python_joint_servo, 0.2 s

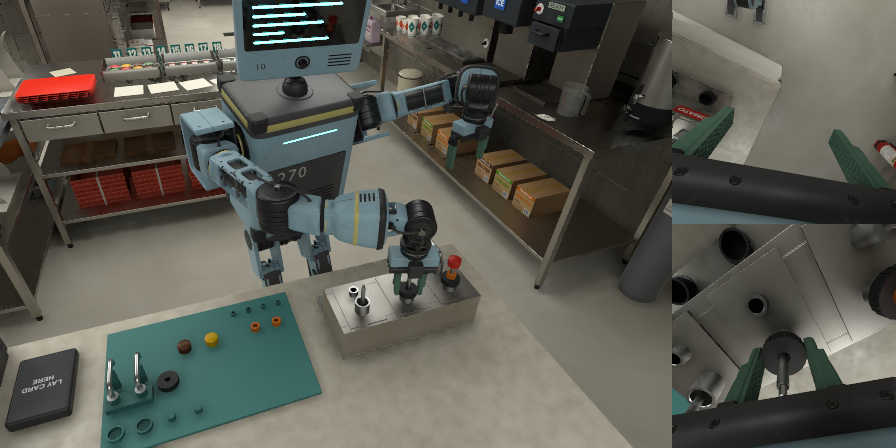R joints 101 -1 -91 55 91 -90 87, 547 22 136, 0 0 -100, 51 86 0, 45. L joints 133 75 -96 117 -71 108 -135, 341 383 297, 0 0 -100, 0 100 0, 110. Torso joints 502. Base. Camera 1089 -547 906, -67 44 -60, 54 84 2
right.servo_j([1.772, -0.019, -1.583, 0.956, 1.581, -1.563, 1.510])
right.gripper.move(0.045)
left.servo_j([2.314, 1.315, -1.673, 2.048, -1.241, 1.884, -2.361])
left.gripper.move(0.110)
torso.move(0.502)
base.move(0.000, 0.000, 0.000)

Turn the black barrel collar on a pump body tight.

right.servo_j([1.772, -0.019, -1.583, 0.954, 1.581, -1.563, 1.516])
right.gripper.move(0.059)
